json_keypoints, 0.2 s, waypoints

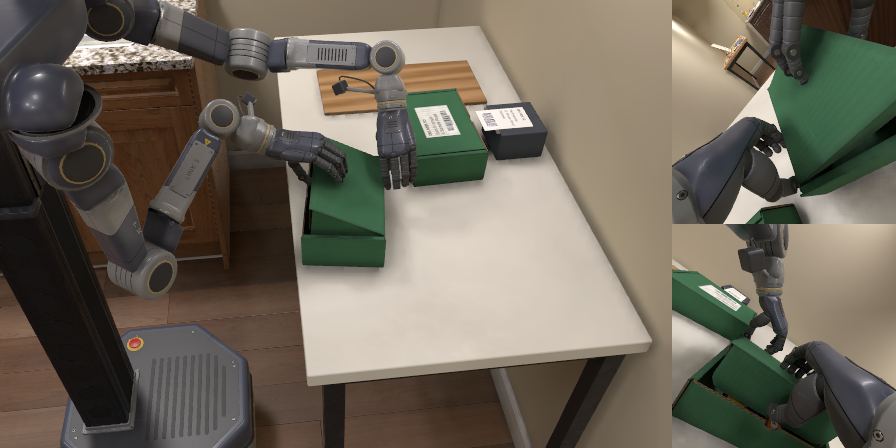R 469 7 118, 42 -7 -91, 90 -13 43, 54, tips 15 13 124, 21 82 126, 3 83 126, -12 82 122, -28 84 109. L 612 44 72, 12 -2 -99, 12 99 0, 45, tips 15 -17 124, 21 -77 126, 4 -77 125, -13 -78 121, -28 -79 109. Base. Camera 374 -983 973, 8 70 -71, 99 -12 0
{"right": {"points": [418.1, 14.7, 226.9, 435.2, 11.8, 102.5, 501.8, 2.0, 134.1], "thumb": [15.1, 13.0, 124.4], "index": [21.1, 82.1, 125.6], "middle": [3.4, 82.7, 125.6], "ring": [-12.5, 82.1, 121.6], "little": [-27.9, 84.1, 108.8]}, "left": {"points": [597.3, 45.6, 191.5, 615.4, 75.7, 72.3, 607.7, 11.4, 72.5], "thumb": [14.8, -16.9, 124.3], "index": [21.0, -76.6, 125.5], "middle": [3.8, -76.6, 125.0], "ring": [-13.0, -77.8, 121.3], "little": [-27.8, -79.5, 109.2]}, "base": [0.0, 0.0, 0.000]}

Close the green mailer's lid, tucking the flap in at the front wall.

{"right": {"points": [423.3, 13.7, 227.0, 439.0, 11.2, 104.4, 493.9, 2.9, 126.1], "thumb": [16.2, 19.4, 123.8], "index": [21.2, 80.6, 125.8], "middle": [3.2, 81.0, 125.7], "ring": [-12.5, 81.4, 121.9]}, "left": {"points": [596.8, 45.5, 191.0, 615.1, 75.8, 71.8, 607.1, 11.1, 72.0], "thumb": [14.7, -17.0, 124.3], "index": [21.9, -77.1, 125.6], "middle": [3.8, -76.8, 125.0], "ring": [-13.1, -77.7, 121.3], "little": [-27.6, -80.2, 109.1]}, "base": [0.1, 0.1, 0.000]}
